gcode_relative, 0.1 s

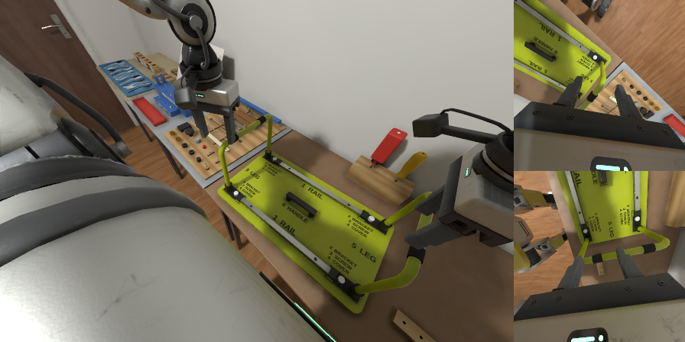R 347 -75 281, 0 0 -100, 100 -1 0, 60. L 280 330 282, 1 0 -100, -36 93 -1, 60. Base. Head 41 51. Camera 98 50 539, 48 42 -77, 65 -76 0

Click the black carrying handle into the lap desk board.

M2
